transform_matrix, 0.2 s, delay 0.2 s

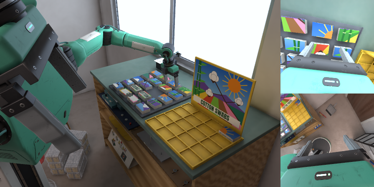R 408 -297 520, 35 19 -92, 30 -95 -8, 110. L 522 645 67, 13 10 -99, 66 -75 0, 90. Base. Camera 537 -505 673, -15 84 -51, 99 15 -5
right matrix: 0.888 0.304 0.345 0.408 0.251 -0.949 0.190 -0.297 0.386 -0.082 -0.919 0.520; gripper: 0.110
left matrix: 0.744 0.656 0.125 0.522 0.648 -0.754 0.104 0.645 0.163 0.004 -0.987 0.067; gripper: 0.090
base: 0.000 0.000 0.000

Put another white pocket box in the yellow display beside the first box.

right matrix: 0.888 0.304 0.345 0.409 0.251 -0.949 0.191 -0.297 0.386 -0.083 -0.919 0.520
left matrix: 0.740 0.662 0.124 0.533 0.652 -0.750 0.112 0.687 0.167 -0.002 -0.986 0.063
